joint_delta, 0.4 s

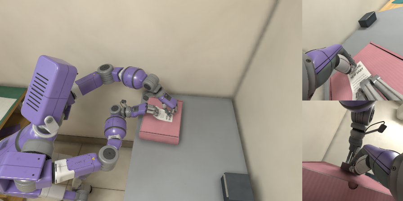R joints 109 -15 -93 76 -24 -97 103, 618 206 91, 87 5 -49, 49 -21 85, 0, tips 15 43 123, 21 54 124, 4 56 125, -13 56 121. L joints 130 43 -80 79 81 -62 13, 692 180 97, 6 -3 -100, -91 41 -7, 0, tips 15 -42 124, 21 -52 126, 4 -51 125, -13 -51 121. Torso joints 241. Base. Camera 549 -529 1002, 4 67 -74, 100 -5 1

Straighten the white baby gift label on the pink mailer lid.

Rt501506498i500495498m500498499r500500500 L488503499505492511503500t500497499i500503499m500501499r500500500 B500500500
